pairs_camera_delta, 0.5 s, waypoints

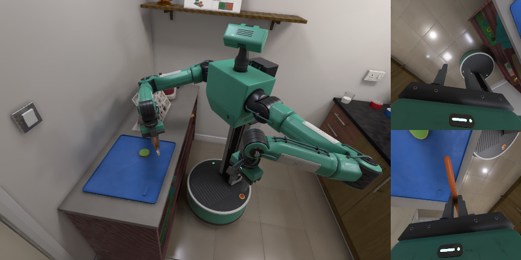R -200 81 961, 11 88 47, 95 -23 22, 11. L 166 201 701, -7 77 64, -52 -58 63, 42. Base. Camera 900, 7 -77 -63

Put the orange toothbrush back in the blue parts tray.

R: position x=+0 y=+45 z=+32 rotation rx=-1.2 ry=-52.9 rz=-26.6 grip=-11 | L: position x=+1 y=+0 z=+0 rotation rx=-0.2 ry=+0.3 rz=-0.3 | base forward=+0 left=+0 turn_left=+0.0
